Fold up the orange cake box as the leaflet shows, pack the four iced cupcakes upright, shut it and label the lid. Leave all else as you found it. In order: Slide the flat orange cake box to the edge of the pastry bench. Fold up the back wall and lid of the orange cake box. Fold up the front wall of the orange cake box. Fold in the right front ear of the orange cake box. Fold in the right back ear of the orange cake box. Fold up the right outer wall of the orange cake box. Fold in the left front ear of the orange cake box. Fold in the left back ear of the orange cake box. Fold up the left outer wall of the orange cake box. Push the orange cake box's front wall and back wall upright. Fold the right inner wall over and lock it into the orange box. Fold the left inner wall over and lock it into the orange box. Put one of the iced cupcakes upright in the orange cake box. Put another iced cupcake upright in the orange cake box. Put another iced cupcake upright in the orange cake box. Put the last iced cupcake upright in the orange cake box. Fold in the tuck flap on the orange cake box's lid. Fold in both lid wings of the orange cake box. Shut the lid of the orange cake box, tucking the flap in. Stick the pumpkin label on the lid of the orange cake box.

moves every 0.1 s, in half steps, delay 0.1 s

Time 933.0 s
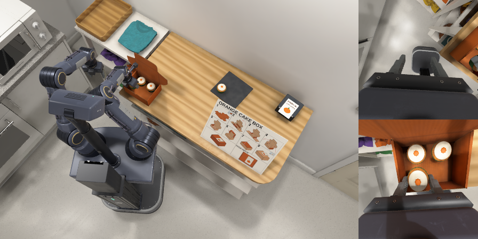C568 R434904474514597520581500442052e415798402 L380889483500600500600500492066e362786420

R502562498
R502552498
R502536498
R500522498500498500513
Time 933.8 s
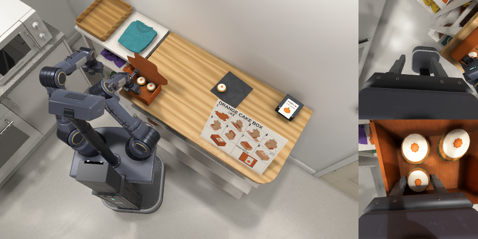C568 R434917474514597520582500442065e414803410 L380889483500600500600500492066e362786420

hold
R502442498
R507390496e514454440
R535376482e533440434
R573408466500502500505e551442450
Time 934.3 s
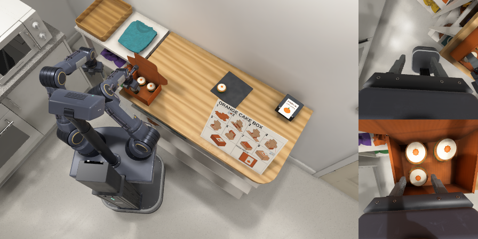C568 R437900473514597520582500443065e417795400 L380889483500600500600500492066e362786420

R607450455e566448472
R624482447500500500500e573456487
R631496442
R631498442
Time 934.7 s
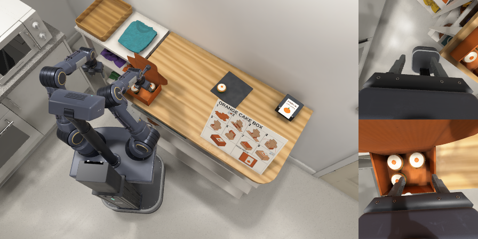C568 R460894463514597520582501442070e433785396 L380889483500600500600500492066e362786421

R631498442
R633498443
R635498451
R636500465
